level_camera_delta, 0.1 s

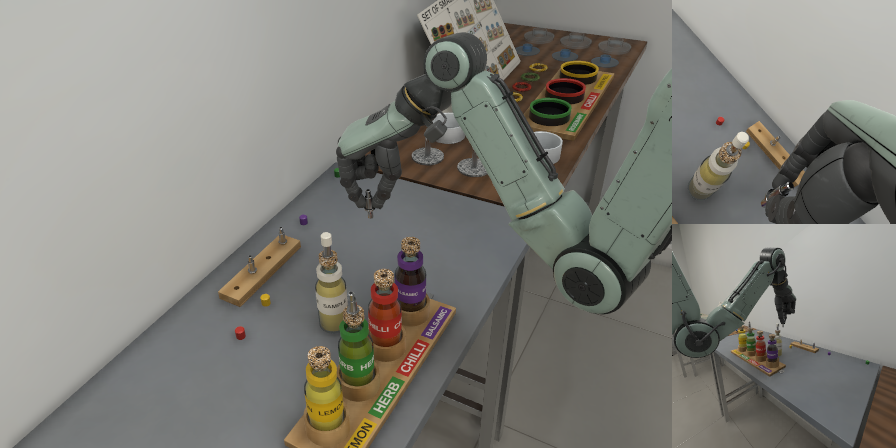R 15 578 855, -1 100 1, -97 -1 26, 0, tips 19 42 148, 22 68 150, 8 54 76, -13 52 67. Base. Camera 810, -4 59 81, 100 6 0

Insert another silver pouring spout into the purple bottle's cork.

R540494477499500499500t502511497i502488496m500500500r500500500 B500500500
